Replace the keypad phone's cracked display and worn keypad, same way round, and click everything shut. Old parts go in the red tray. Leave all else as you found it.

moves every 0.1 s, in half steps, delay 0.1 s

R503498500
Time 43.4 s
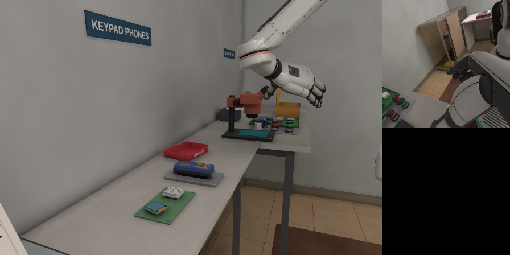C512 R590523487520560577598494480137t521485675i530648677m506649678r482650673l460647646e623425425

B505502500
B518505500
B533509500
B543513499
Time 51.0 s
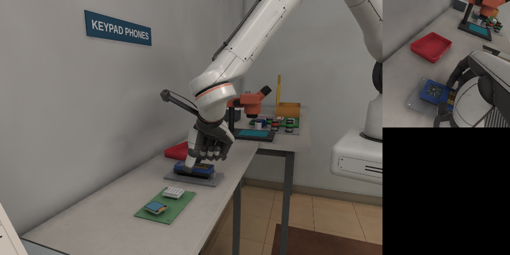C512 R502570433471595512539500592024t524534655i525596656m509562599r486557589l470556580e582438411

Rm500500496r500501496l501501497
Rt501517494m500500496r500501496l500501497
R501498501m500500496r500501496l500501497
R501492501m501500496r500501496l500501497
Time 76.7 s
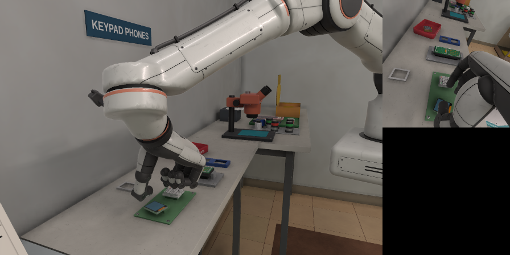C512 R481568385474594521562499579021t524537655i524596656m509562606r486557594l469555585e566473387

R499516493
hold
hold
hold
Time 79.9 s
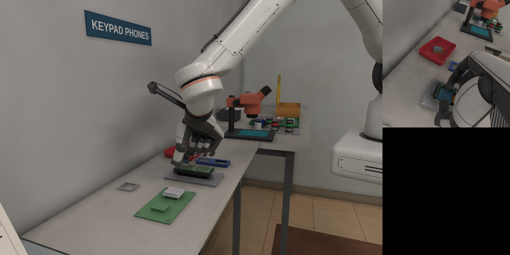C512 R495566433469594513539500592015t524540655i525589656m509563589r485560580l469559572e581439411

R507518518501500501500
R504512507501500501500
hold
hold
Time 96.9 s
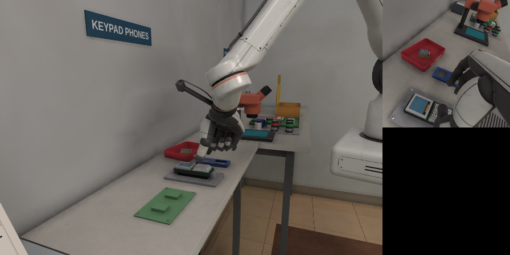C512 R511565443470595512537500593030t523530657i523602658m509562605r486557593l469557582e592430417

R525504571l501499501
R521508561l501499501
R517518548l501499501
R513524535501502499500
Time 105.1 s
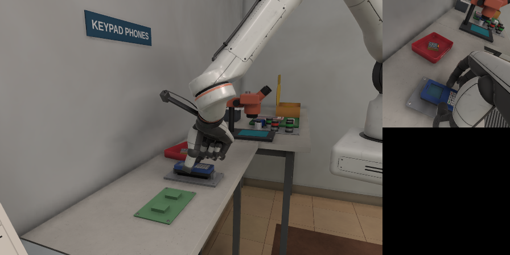C512 R502570433472595511537500593026t525533656i524597657m509564589r485561579l469559572e582438411

R500498500t499497500i499503500
R500482500t499496504i499506502m500499503r500499502l500499502
R501462501t499499501m500499508r501496504
R504440501i500502501m500499508r500497508l501497507
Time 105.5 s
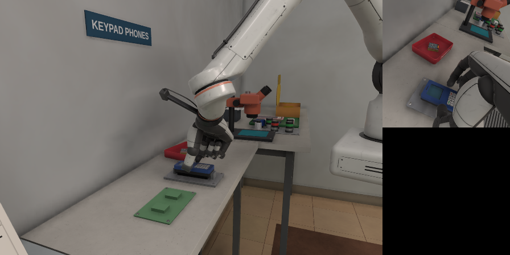C512 R501567433472595511537500593033t524529658i523602659m509563592r486559582l469558574e584436412

R508428500m500500509r500499506l501499505
R513428499t499501499m500499508r500500504l501497505
R518438499m500499507r500500503l501498504
R527454499r500500503l501498504
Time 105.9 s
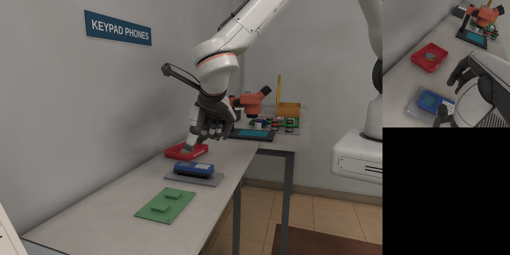C512 R504552432472595511537500593031t523531656i523602658m509562603r486557588l470555580e593429413

R535468496m500500502r500500503
R545484494r500500503l500501502
R549494496r500500503
R540498497l500501502
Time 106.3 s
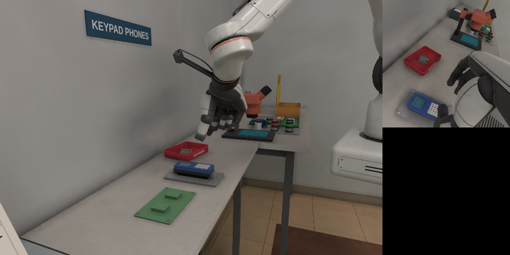C512 R513548432472595511537500593030t523531656i523602658m509562605r486557592l470555584e601425414

R528498497500500500500
R516500499
hold
hold
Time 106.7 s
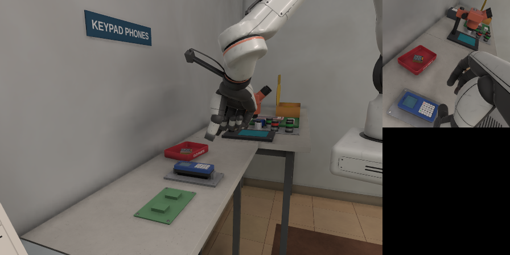C512 R516548431471595511537500593030t523531656i523602658m509562605r486557594l469555585e604423415

hold
hold
hold
hold
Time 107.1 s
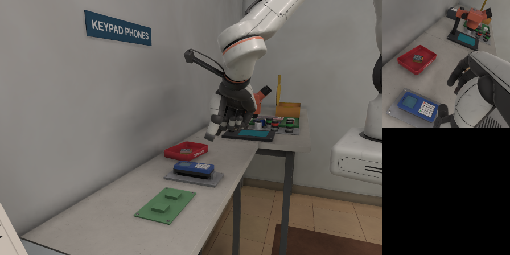C512 R516548431472595511537500593030t523531656i523602658m509562605r486557594l469555585e604423415

hold
hold
hold
hold
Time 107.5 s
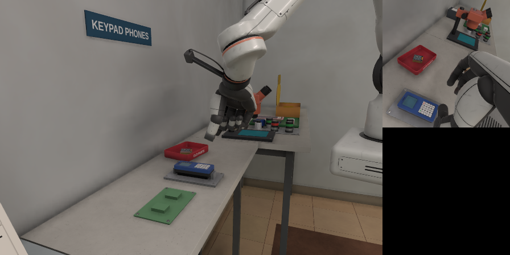C512 R516548431472595511537500593030t523531656i523602658m509562605r486557594l469555585e603423415

done
